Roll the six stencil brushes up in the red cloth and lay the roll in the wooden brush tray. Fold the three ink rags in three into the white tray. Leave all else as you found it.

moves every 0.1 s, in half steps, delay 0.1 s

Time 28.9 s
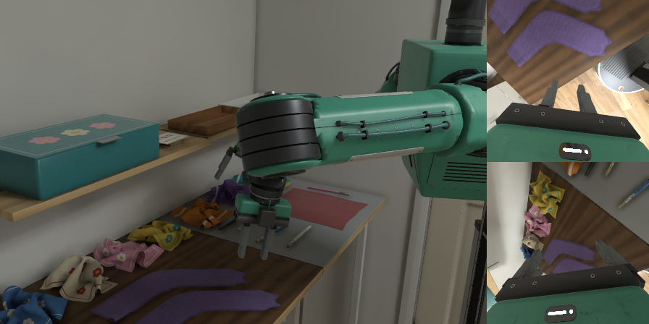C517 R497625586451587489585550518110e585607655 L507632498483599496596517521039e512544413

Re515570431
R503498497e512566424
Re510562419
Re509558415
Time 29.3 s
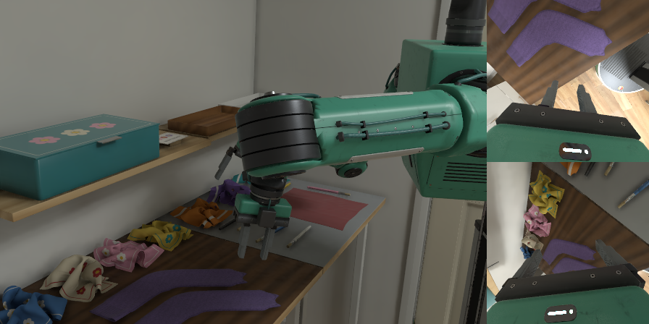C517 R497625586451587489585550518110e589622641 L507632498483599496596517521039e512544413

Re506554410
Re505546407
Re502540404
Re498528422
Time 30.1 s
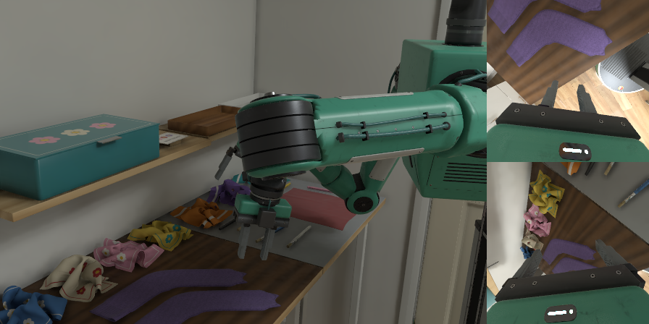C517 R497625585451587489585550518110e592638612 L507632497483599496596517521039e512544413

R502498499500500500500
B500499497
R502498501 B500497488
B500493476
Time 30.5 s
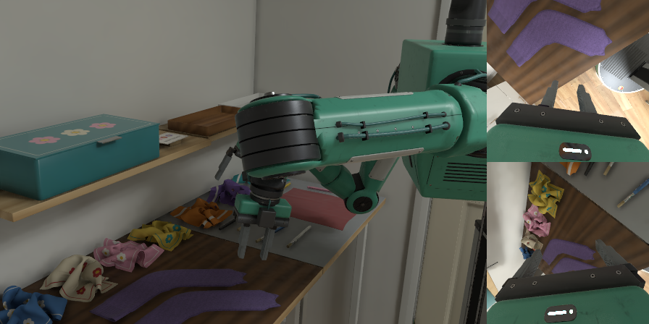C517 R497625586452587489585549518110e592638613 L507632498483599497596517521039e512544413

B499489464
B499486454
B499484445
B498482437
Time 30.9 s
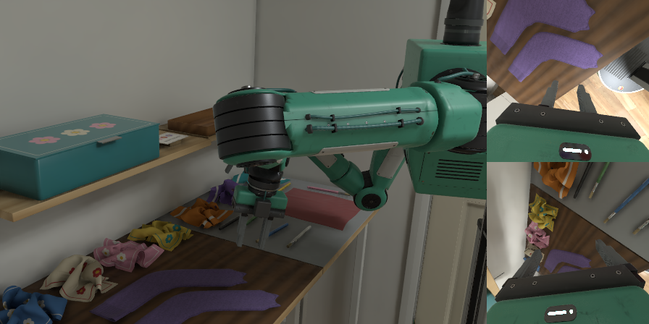C517 R508625607451587496587549507110e607638623 L506632518483599499598517509039e499544437

B498480431
B498479426
B498478423
B498478423
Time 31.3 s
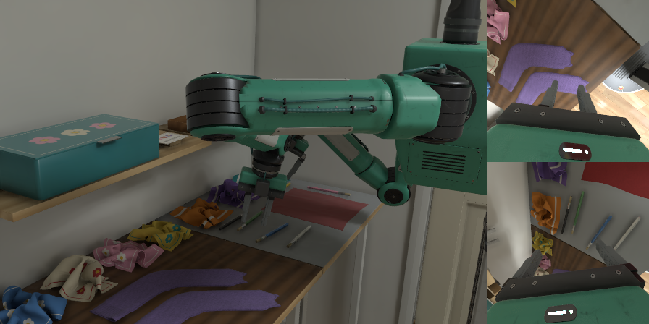C517 R528625634451587505586549491110e626638631 L510632547483599502598517490039e489544465

B498479425
B498480429
B498481435
B498483442
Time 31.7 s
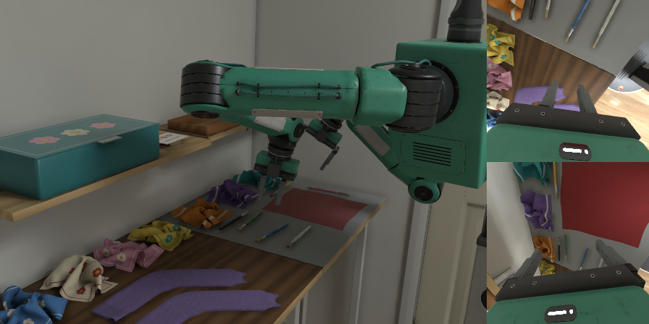C517 R563625666453587517581550470110e660638638 L524632586484599506592517466039e483544516

B499486450
B499489459
B500491470
B500495483
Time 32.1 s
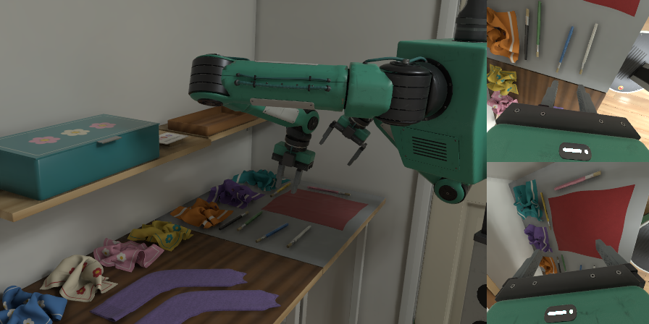C517 R585625678456587523577550459110e674638638 L535632604485598508587517454039e484544536

hold
hold
R494502500501500498496 L501504496 B500500500
R489512509499500498487 L506510502499500498500
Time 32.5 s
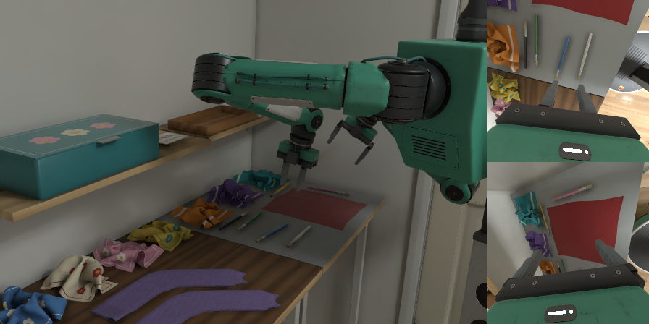C517 R589625680457587524575550457110e678638637 L538632608485599508586517451039e485544541

R481524521495500494500 L511518505
R472532529495500490487 L515524507499502498497
R462538535495502488500 L515532507497502495500
R457544537493502488486 L517536507496500493500
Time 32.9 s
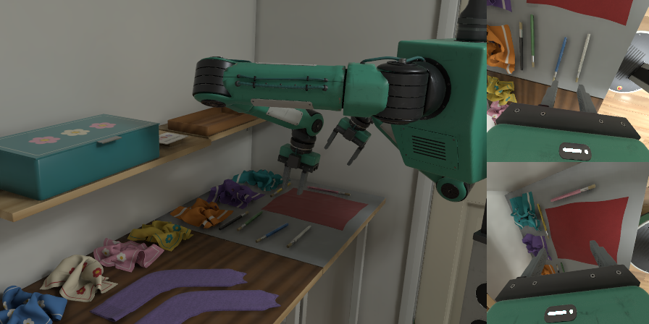C517 R585630685461589522578545456084e674636640 L540636609487599508586515451037e486547544

R455546539493500488500e447484522 L519538508498500493500
R454546540493500488487 L518538510497502495500
R456546541493500488500 L519538508497502495500
R456546541493500488487 L519538508498500493496
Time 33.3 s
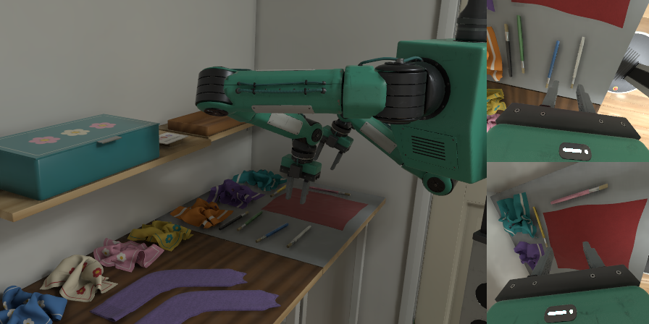C517 R574642695472595516582533453057e661632647 L544646612492600504586509450036e488555549

R457546539494502486500 L516536509498500493500e511524520
R457544539494502486489 L519536508495502494500e511522524
R457544539493500488500 L519536508497502495500e512524522
R459542538495500490494 L517536507497502495500
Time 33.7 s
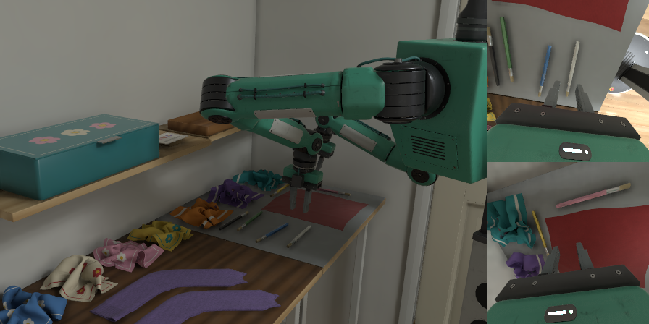C517 R565652703481597511584522451033e652627651 L547653613496600502586504449032e489558553

R461536532496500493500 L513532506497500495500
R467532527498500493500 L510530503499500496497
R470528522 L506524500
R473524519 L502522499
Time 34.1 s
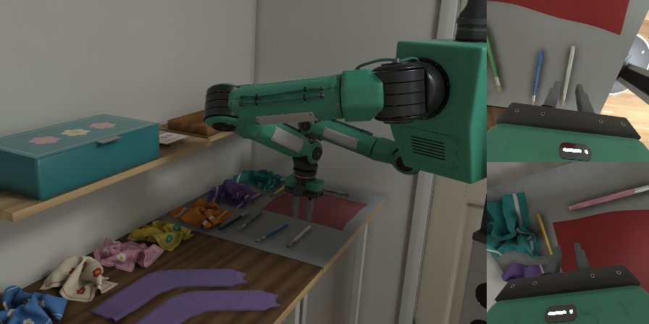C517 R555662711489599507586514450027e638617656 L550662615500600500586500448029e492565555

R474522515 L502520499
R474522515 L502520499
R477520514 L501518498
R480514511 L501514498
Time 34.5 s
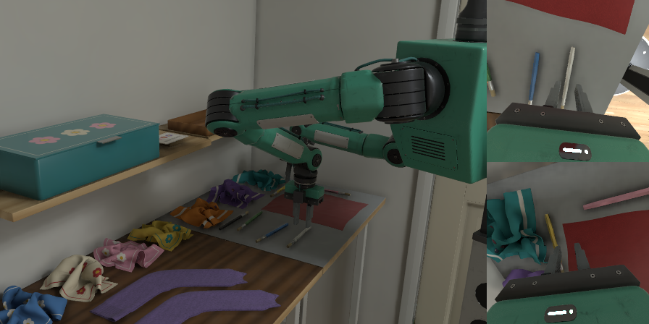C517 R550667715488599507586514450027e633613657 L550666615500600501586500448029e492567556

R488510507 L501508498
R493504504 L502504501
L502502501
R501498498
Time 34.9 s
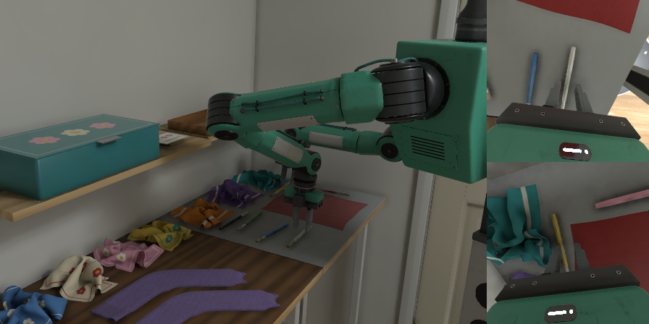C517 R546670717488599508586514450027e628609658 L550669615500600501586500448029e493569556

hold
hold
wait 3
R504498501 L502498501
hold
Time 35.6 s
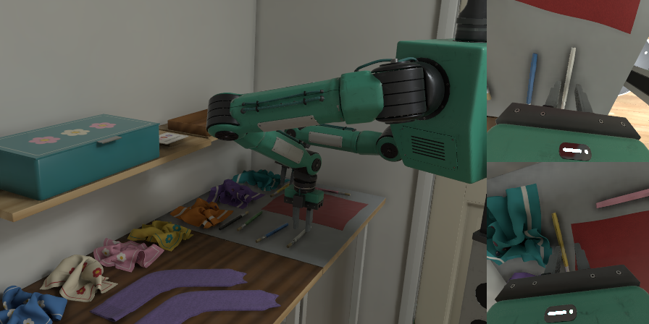C517 R546670717488599508586514450027e628609658 L550669615500600501586500448029e493569556

hold
L502498499
hold
R499496498500500500497
R493496496 L499500496
R487498494 L497502491498498501500
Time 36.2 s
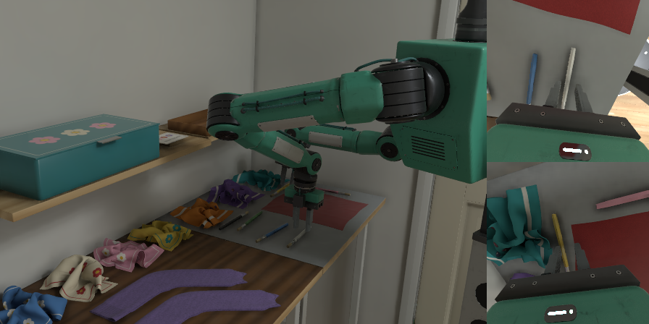C517 R545670717488599508585514450024e627609658 L550669615500600501586500448029e493569556

R482500490498498499500 L495506488
R484504491 L497508491500498500500
R489506495 L498510493
R494510498500500500497 L499514496
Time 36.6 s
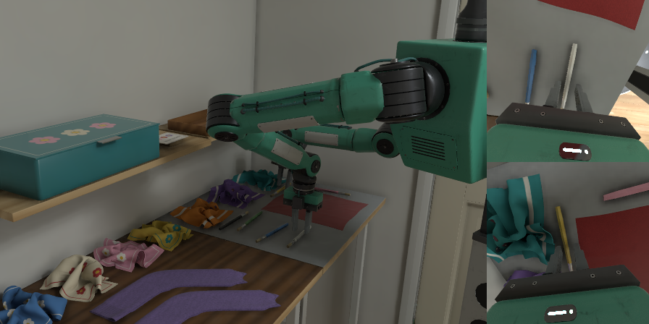C517 R542670716489599506586513451024e624606657 L549670614500600500586500449029e492569555

R498512499 L501514498
R500510500501500502494 L502512499500500500489
R502506499 L502506499e505500510
R504502499500500500500 L502502499
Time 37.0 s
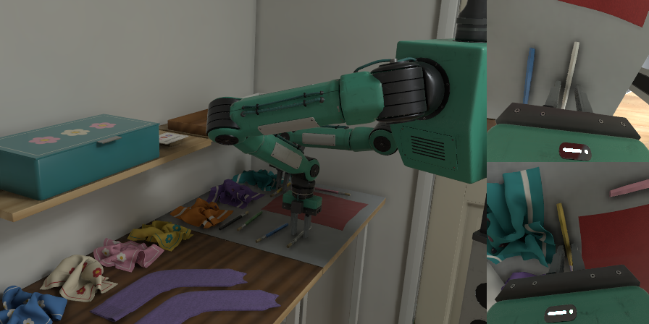C517 R540673716488599507586514451015e622604657 L548674613500600500586500450026e493571555

R502498499
hold
hold
R503498497500500500497 L500498500500500500494
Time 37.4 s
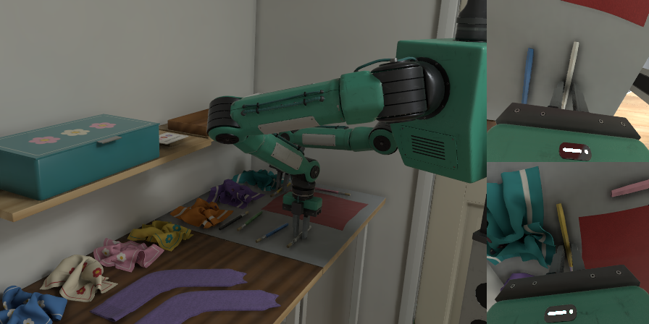C517 R540674716488599507586514451015e621604657 L548674613500600500586500449018e493571555

L502500501
hold
hold
R502496499500500500488 L501498498500500500488
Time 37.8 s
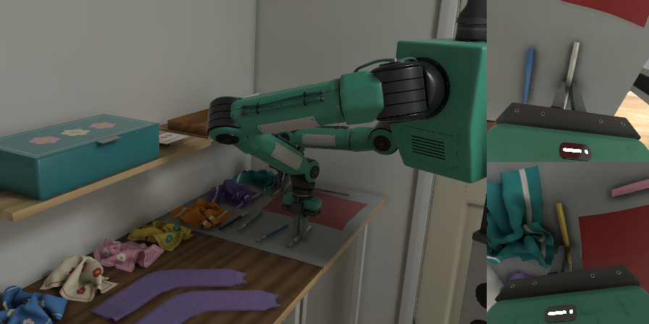C517 R540674716488599507586513451012e621604657 L548674613500600500586500450012e493571555

hold
hold
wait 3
R505498497
hold
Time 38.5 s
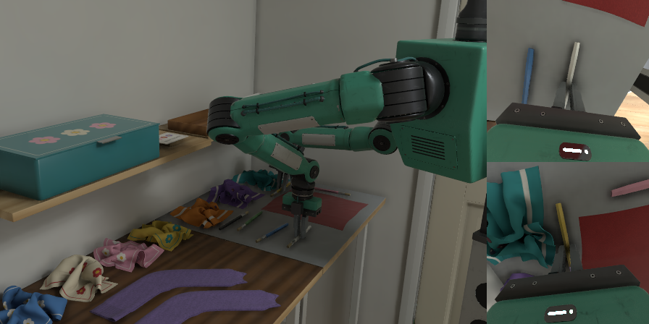C517 R540674716488599506586513451010e621603657 L548674613500600500586500449010e493571555

hold
hold
R506494495 L502494499
R508490494 L502490499
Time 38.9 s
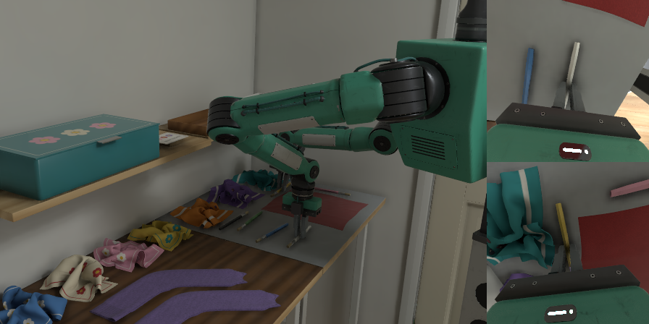C517 R541674716488599506586513451010e622604657 L548674613500600500586500449010e493571555

R514484490 L502482501
R517482484 L501478502
R520480475 L502476507
R520478462 L500476513
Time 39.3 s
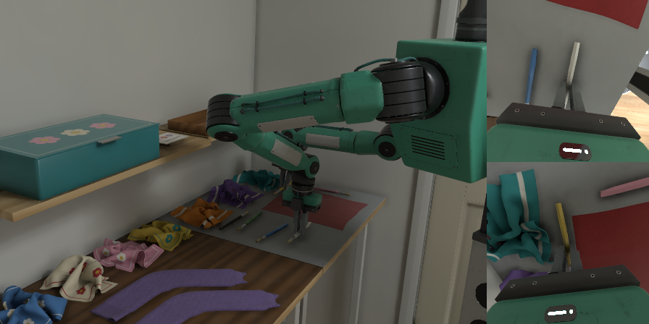C517 R544670712488599507586513451010e627610656 L548670614500600500586500450010e492569555

R523480453499502502500 L498476520
R523484444 L498480527
R522488442 L497484530
R522492442e524536468 L497488530501500502500
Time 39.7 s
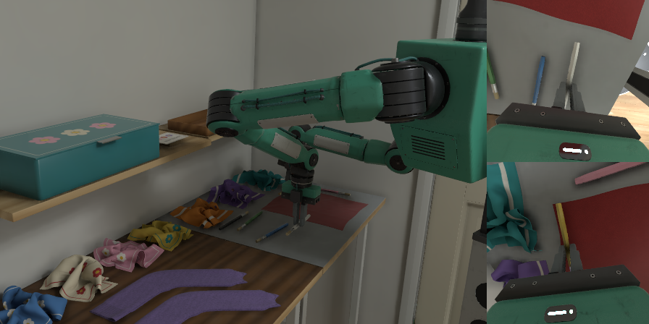C517 R548667701487599507585514450010e636620650 L547666620500600500586500450010e493566558

R523500444500502500500 L497490530
R524506447 L497490530
R522510454 L495492530
R520514462 L498494529
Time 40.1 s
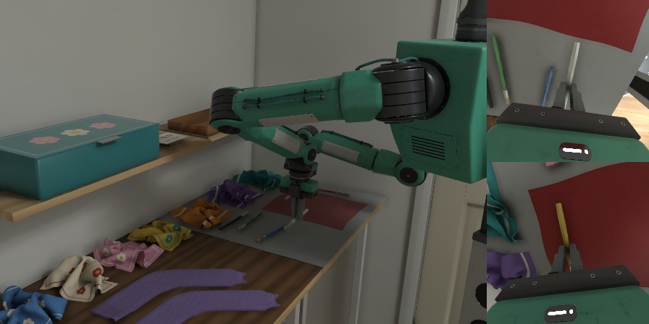C517 R553668691487599507585515449010e641626645 L547664626499600500586501449010e494566561

R515514471 L499496523
R510514480 L499496518
R505514489 L500496515e508498515
R504512495 L501498511e507498512
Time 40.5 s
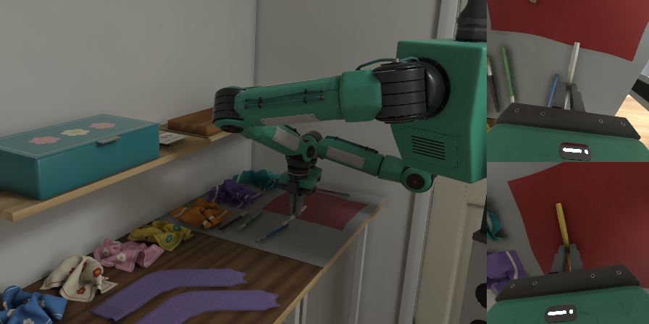C517 R555671685488599507585514449010e645630641 L546664631499600500586501449010e496566564

R502508499 L502498507e505500510
R502504499500500500510 L503498503
R501500498500500500508 L502498501
hold
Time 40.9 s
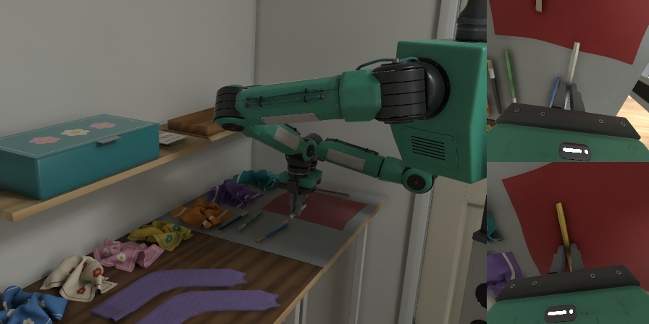C517 R555673685488599507585514449020e645631640 L546664632499600500586501449010e497565566

hold
R502498501
hold
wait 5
R500500500
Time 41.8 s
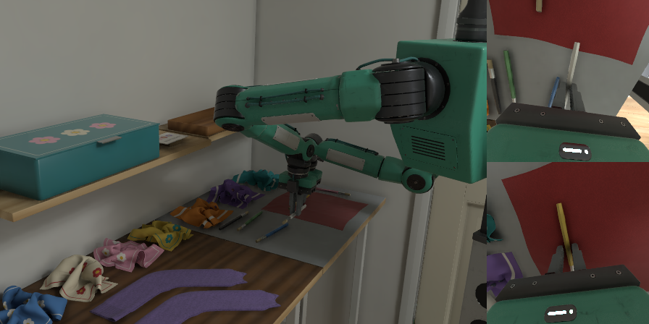C517 R555673685488599507585514449018e645631640 L546664632499600500586501449010e497565566

hold
R501498498
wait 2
R502494499
R502488499
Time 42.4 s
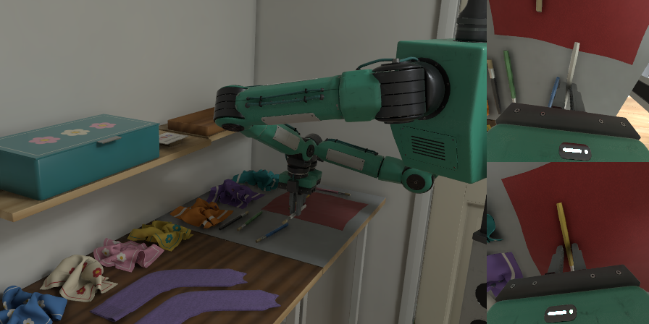C517 R555673685488599507585514449018e645630640 L546664632499600500586501449010e497565566

R504480499 L502498501
R508474502500502500500 L503498503
R515470513502508501500 L505498510
R524468524502516501503 L507498519
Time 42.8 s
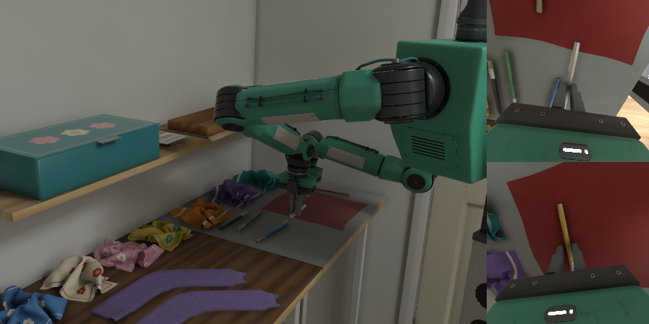C517 R556670686488599507585514449018e645630641 L546664633499600500586501449010e497566566

R533470535500524500500 L508498530
R539474543500528500500 L509498538
R537482543502532501500 L511500539
R533488535502536499500 L512500537
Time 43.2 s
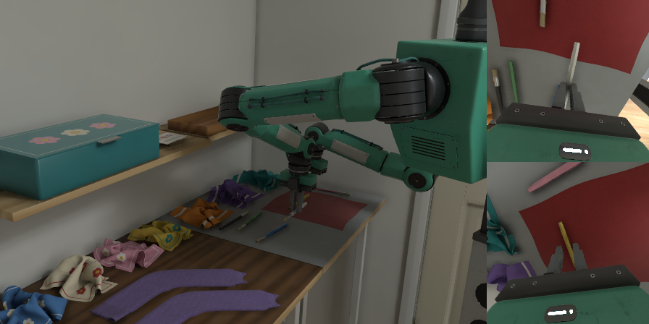C517 R562664693489599510575515436021e648630643 L548664639499600500586501449010e500567570

R528492525501536498500 L510500535
R521496519500534500500e490500491 L511500533
R520500517502534501500 L512500531
R520500517502536501500 L512498531
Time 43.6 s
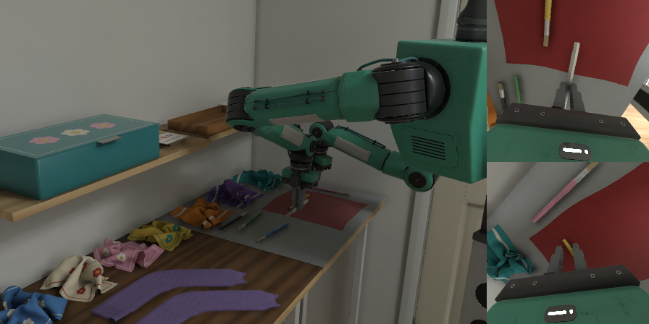C517 R569662700492599513553515416021e648631642 L550664648499600500586501449010e506569577

R520500517502536501500 L512500531
R520500517502536501500 L511500533
R518500516502536499500 L511498533e525502528
R518498516502534499500 L512498531
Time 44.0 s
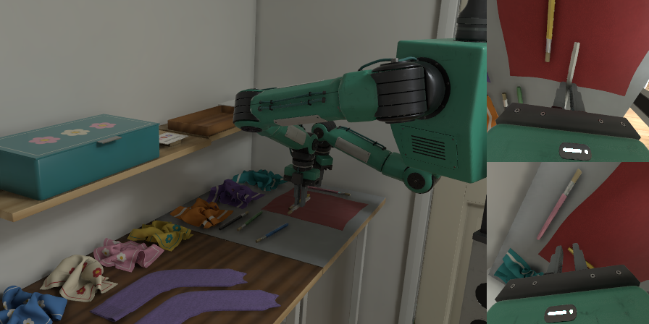C517 R573663704496599516528516405021e647631641 L553664655499600500586500449010e511570583

R518498516500534500500 L510498530
R520500517500536500500 L512500531
R520500517502536501500 L512500531
R521498515502534501500 L512500531
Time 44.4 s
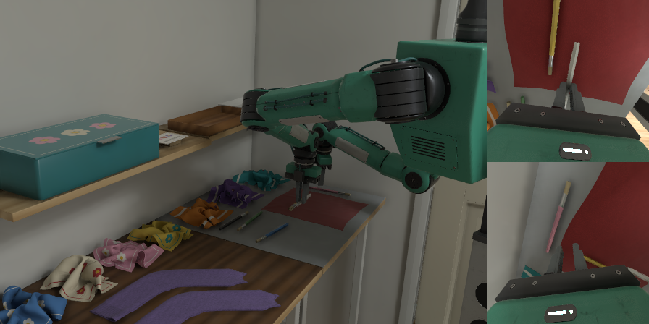C517 R577663708501599516501516401021e645631640 L555665663500600500586500449010e516571588

R519500512502532501500 L512502531
R517502512502532501500 L511504533
R517504512502528499500 L510506535
R517506512501526498500 L512508537
